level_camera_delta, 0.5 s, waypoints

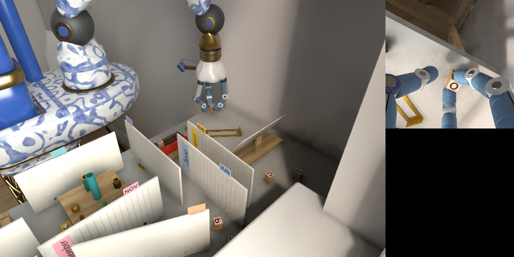R 37 434 723, 1 100 0, 78 -1 63, 21, tips 0 -25 147, 13 7 147, -14 7 148. Base. Camera 470, -3 59 81, 100 5 0

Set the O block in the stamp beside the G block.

R475410467501563488486t500500500i494500498m507499497 B500500500
